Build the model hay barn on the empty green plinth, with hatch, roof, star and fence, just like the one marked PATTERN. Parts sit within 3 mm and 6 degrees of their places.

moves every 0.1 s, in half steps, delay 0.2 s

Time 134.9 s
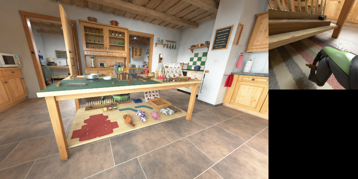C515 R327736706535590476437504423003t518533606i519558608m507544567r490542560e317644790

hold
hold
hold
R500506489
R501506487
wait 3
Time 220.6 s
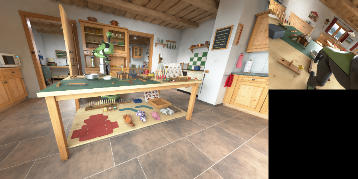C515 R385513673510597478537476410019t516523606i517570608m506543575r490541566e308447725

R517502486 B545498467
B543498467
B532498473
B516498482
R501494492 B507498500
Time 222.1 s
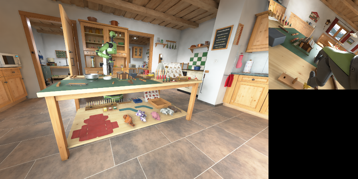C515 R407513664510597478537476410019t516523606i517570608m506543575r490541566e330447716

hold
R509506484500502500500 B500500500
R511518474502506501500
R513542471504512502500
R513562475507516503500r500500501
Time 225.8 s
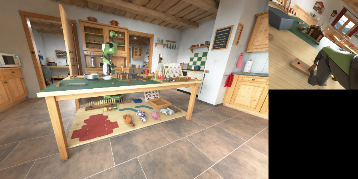C515 R410546663505599489537488408012t517528606i518565607m506543572r490541565e349469730

hold
hold
hold
hold
R501504492
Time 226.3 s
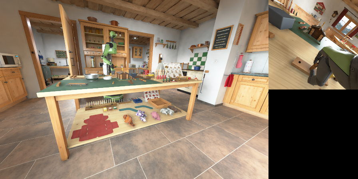C515 R410547663505599489538488408013t517527606i518567608m506543574r490541566e350470731

hold
R501502494
hold
hold
Rt500504500i500496500
Rt500505500i500495500
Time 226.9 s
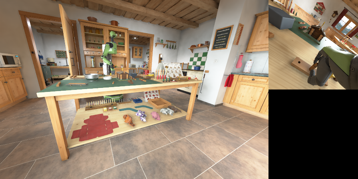C515 R410547663505599489538488408013t517527606i518567608m506543574r490541566e350470731

Ri500495500
Ri500495500
Ri501495500
Rt500501500i501495500
Rt500503500i501495500
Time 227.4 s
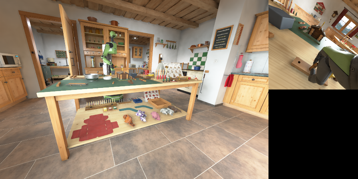C515 R410547663505599489538488408005t517532606i518561608m506543574r490541566e350470731

Rt500500499i500498499
Rt501503498i501496497m500500498r500500498
Rt501506496i501494495m500500497r500500497
Rt501507496m500500497
Rt501508497i501493497m500500497r500500497
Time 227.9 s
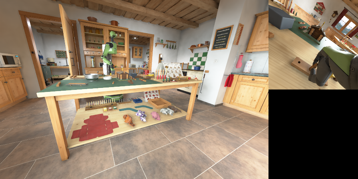C515 R410547663505599489538488408003t518533606i519557607m506543572r490541564e350470731

Ri501492497m500500497r500500497
Rm500500497
Rm500500497r500501497
hold
R501494492m500500497r500501497
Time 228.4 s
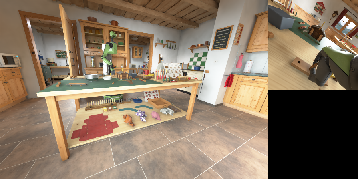C515 R410547663505599489538488408002t518533606i518557608m506543568r490541560e350470731

R500484491497500501500
R500476491t500507496m500500497r500501498
R501468492496500498500
R501458492495496498500
R501452492493490492500m500502499r500501499
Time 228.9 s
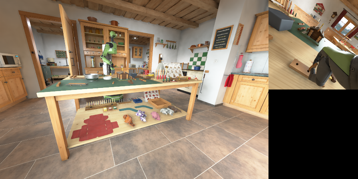C515 R409542662506599487538486409002t518534606i518557608m506543564r490542556e346468729

R504464491492480488500
R507484490494472484500
R507498494495468482500
R507502499497466481500
R506504507499466482500
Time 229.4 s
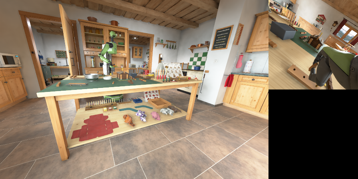C515 R410535663517597483550477417003t518534606i518557608m506545563r490543555e338462726

R501504513501466483500
R492506518500464485500
R483506519501464487500
R471508520503464488500
R462506522504464491500
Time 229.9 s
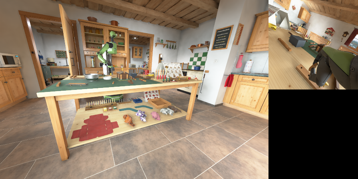C515 R406533671536593490569466436003t518534606i518557608m506545563r490543555e329456725

R452506524505464494500
R443504525504464495500
R432500524505462498500
R423494525506462501500
R417488524508462501500
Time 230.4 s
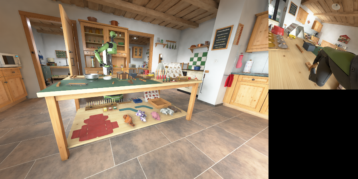C515 R389529682543590508585463462003t518534606i518557608m506545563r490543555e320444721

R413484522509462504500
R411476523511462505500
R413470522512464503500
R423468520513468501500
R437470518512472503500
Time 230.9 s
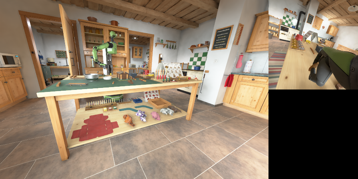C515 R365520690534590528594467490003t518534606i518557608m506545563r490543555e316430715

R455476513510480502500
R473486506508486501500
R488498501
hold
hold
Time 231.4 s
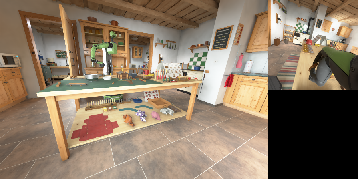C515 R354513694528588539595469503003t518534606i518557608m506545563r490543555e317424712

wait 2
R502518495497500503500
R502526495492502503500
R503540497486504507500
R503552499481504509500
R502564501475504513500
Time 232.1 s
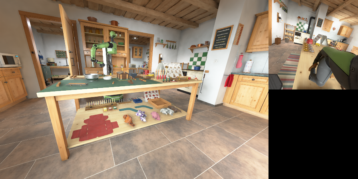C515 R354515694527589537595470503003t518534606i518557608m506545563r490543555e317424713

R499570502471504516500
R497570503470504517500
R495568502472506518500
R496566500477514516500
R496562498484520512500
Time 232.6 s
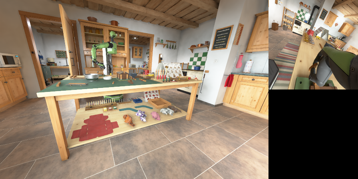C515 R353530695516598513599484505003t518534606i518557608m506545563r490543555e313426717

R499552497492520507500
R502542496496520505500
R506538496499518502500
R506534496500516500500
R506530496502514501500
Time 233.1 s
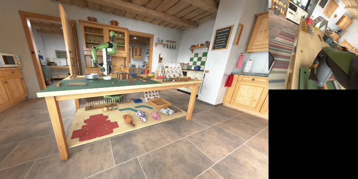C515 R351540695508600501599492490003t518534606i518557608m506545563r490543555e309432723

R504526495502510501500
R506522496
R505518494500502500500
hold
hold
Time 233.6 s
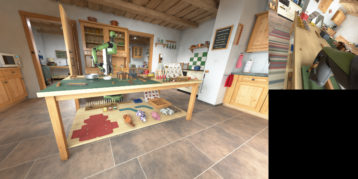C515 R351543696509600500598492480003t518534606i518557608m506545563r490543555e308435726

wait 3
R505516498498496499500
R505518502495492498500
hold
R503516497
R504516495
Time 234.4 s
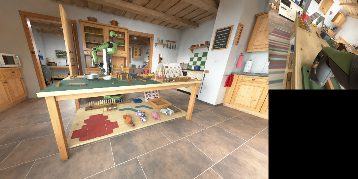C515 R351544696510600498598490484003t518534606i518557608m506545563r490543555e308436727

hold
hold
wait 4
R502516495501502498500
R502518495
R504520495500504500500
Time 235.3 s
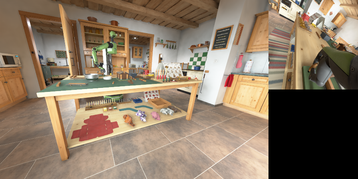C515 R351544697510599498598490484003t518534606i518557608m506545563r490543555e308437727

R505520494
R505520494500504500500
R505520494500504500500
hold
hold
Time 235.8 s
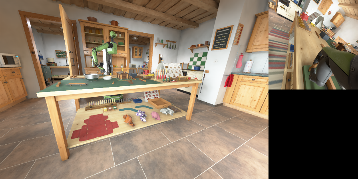C515 R351545696511599498598489481003t518534606i518557608m506545563r490543555e308438728

hold
hold
hold
hold
R505518494498498499500
R505518494496496500500
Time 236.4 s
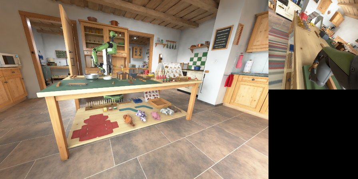C515 R351546696511599498597489480003t518534606i518558608m506545563r490543555e308438729

R505520494
R507518494498500499500
hold
hold
hold
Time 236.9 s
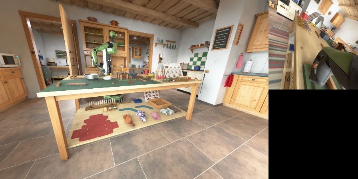C515 R351546696511599496598488481003t518534606i518557608m506545563r490543555e308439730

hold
hold
hold
R505518494500502500500
R505520494500504500500
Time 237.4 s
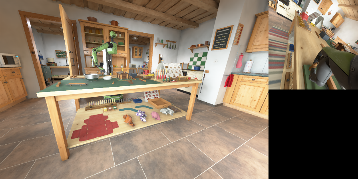C515 R351546696511599496597488481003t518534606i518557608m506545563r490543555e308439730

R505522494500504500500
R507522494500504500500
hold
R505516494
R505516494
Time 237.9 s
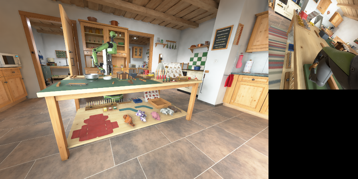C515 R351548696511599495597488478003t518534606i518558608m506545563r490543555e308441731

hold
hold
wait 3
Rt500503499i501496498
Rt500500501i500499500
Rt500498500i500501500
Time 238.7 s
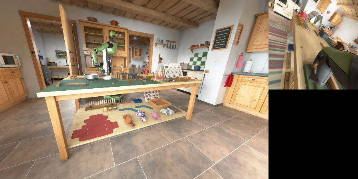C515 R351548696511599495597488478003t518534606i518558608m506545563r490543555e308441731

Rt500496501i500502500
Rt500496501i499504500
Rt500493500i499509500m500499503r500499502
Rt500496500m500499506r500499505
Rr500499505
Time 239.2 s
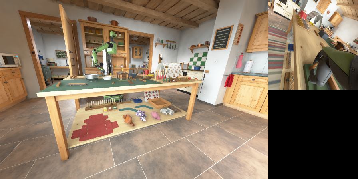C515 R351548696511599495597488478009t517530607i518561608m506545563r490543555e308441731

Rm500500506r500499505
Rm500500505r500499505
R505510494502500501500i500499499m500499505r500499504
R503504493505500502500r500499503
R503494493510498502500r500499502
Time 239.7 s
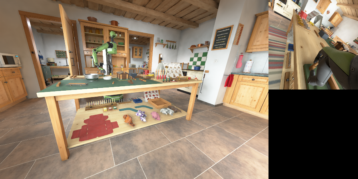C515 R351548696511599495597488478015t517526607i517568608m506544572r490541563e308441731

R504486491513498501500
R505478489517496501500
R507470490522496501500
R506472492522496501500
R505482494517498501500
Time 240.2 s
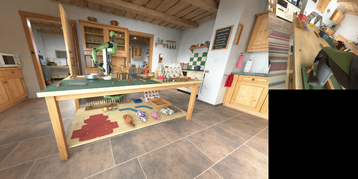C515 R351540696510599508597492479014t517526607i517567607m506543574r490540566e309432723

R504496495510498502500
hold
R503512497502500501500
hold
hold
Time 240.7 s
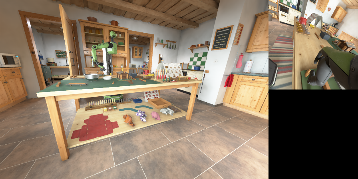C515 R351536696509598517598495479014t517526607i517567607m506543574r490540566e311428719

R515514491498500499500t499496499i499504500
R530516487495500498500
R553518484490498493500
R573518484486498492500t500499500i500501500
R593518483483500490500
R609518483480502491500
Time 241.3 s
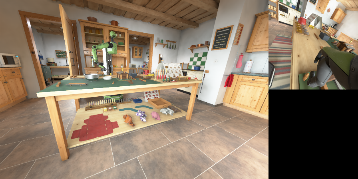C515 R358536694512599512598490480020t517522606i517571608m506543574r490540566e312430719

R618520485478506490500
R620522490477510492500
R620522497478514495500
R617520502482516496500
R618514505486516498500
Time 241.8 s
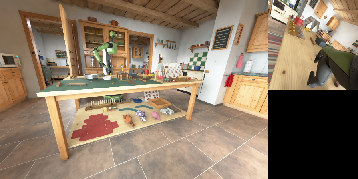C515 R382536692519598494596480479020t517522606i517571608m506543574r490540566e314439722

R618508507487516499500
R617498509490516502500
R614488510492514503500
R611474511495514502500
R604464512497512503500
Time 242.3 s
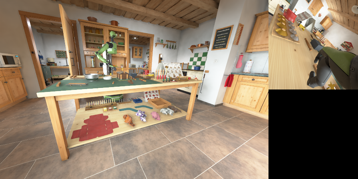C515 R407534696519596478591475468020t517522606i517571608m506543574r490540566e320456732

R595454518500510504500
R584448527502510505500
R577444534503508503500
R572440539505506504500
R568438544505504504500
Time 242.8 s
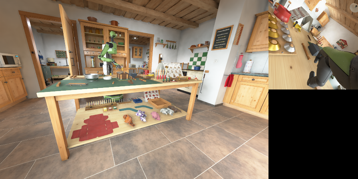C515 R429522705513596473587477457020t517522606i517571608m506543574r490540566e336472743

R564434548506502505500
R555430553506500505500
R549428557508498506500
R545426562510496507500
R540426566511494505500
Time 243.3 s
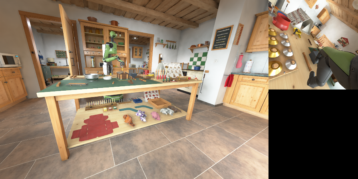C515 R445504719508597478587482455020t517522606i517571608m506543574r490540566e355482754

R535430573513492506500
R530436575516490507500
R524450574516490507500
R518464567517490506500
R515478550514492504500
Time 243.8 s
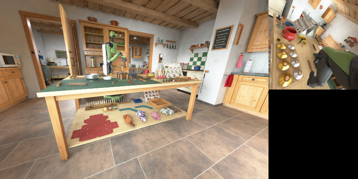C515 R453485737504599490591492459020t517522606i517571608m506543574r490540566e378484765

R509486533509494504500
R506496516
hold
hold
hold
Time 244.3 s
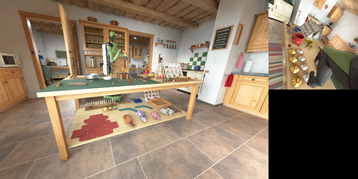C515 R455480747502600499593498464020t517522606i517571608m506543574r490540566e385484770

R504502500500500500500
hold
B500500506
B500500517
B500500531
R506504501 B500500543
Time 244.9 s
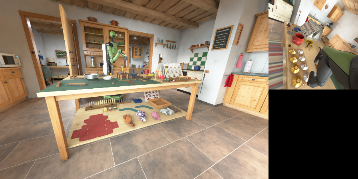C515 R456480748502600499594498465020t517522606i517571608m506543574r490540566e386484771

B500500553
B500500562
R504504502 B500500570
R502504501500500500500 B501500577
B502500582
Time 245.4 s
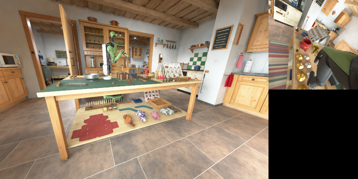C515 R468480765502600499598498482020t517522606i517571608m506543574r490540566e395484776

B500500582
B499500581
B499500577
B499500572
B500500566
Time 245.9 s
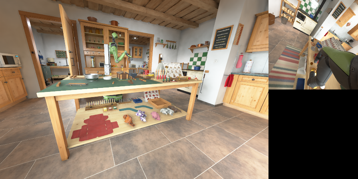C515 R479480804503600499599498511020t517522606i517571608m506543574r490540566e405484787

B500500558
B500500548
B500500536
R516502444 B500500524
B500500511
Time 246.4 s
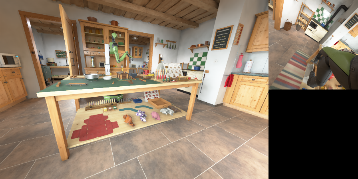C515 R481480829502600500595498532020t517522606i517571608m506543574r490540566e412484796

R519504454
hold
hold
hold
hold
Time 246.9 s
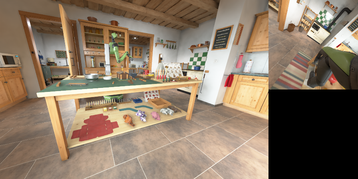C515 R481480832502600500594498534020t517522606i517571608m506543574r490540566e412484796

hold
hold
hold
hold
B502500500
